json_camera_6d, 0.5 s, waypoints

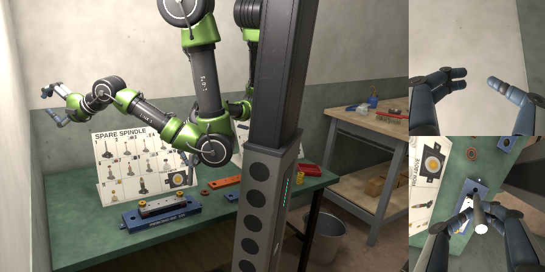R -53 103 1105, -1 94 34, 86 18 -47, 8, tips 0 -13 145, 12 13 147, -12 13 146. L -492 -104 896, -97 -16 19, -8 92 37, 32, tips 0 25 129, 12 -24 131, -12 -24 131. Base. Camera 1489, 4 -93 -37
{"right": {"position": [-0.053, 0.103, 1.105], "rotation": [0.506, -0.294, 0.811, 0.863, 0.180, -0.472], "gripper": 0.008, "thumb": [0.000, -0.013, 0.145], "index": [0.012, 0.013, 0.147], "middle": [-0.012, 0.013, 0.146]}, "left": {"position": [-0.492, -0.104, 0.896], "rotation": [0.235, -0.345, 0.909, -0.083, 0.924, 0.372], "gripper": 0.032, "thumb": [0.000, 0.025, 0.129], "index": [0.012, -0.024, 0.131], "middle": [-0.012, -0.024, 0.131]}, "base": [0.000, 0.000, 0.000]}

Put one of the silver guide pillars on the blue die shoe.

{"right": {"position": [-0.057, 0.145, 1.122], "rotation": [0.506, -0.297, 0.810, 0.863, 0.172, -0.476], "gripper": 0.000, "thumb": [0.000, 0.006, 0.136], "index": [0.012, -0.006, 0.138], "middle": [-0.012, -0.003, 0.139]}, "left": {"position": [-0.492, -0.104, 0.897], "rotation": [0.235, -0.344, 0.909, -0.084, 0.924, 0.372], "gripper": 0.032, "thumb": [0.000, 0.025, 0.129], "index": [0.012, -0.024, 0.130], "middle": [-0.012, -0.024, 0.131]}, "base": [0.000, 0.000, 0.000]}
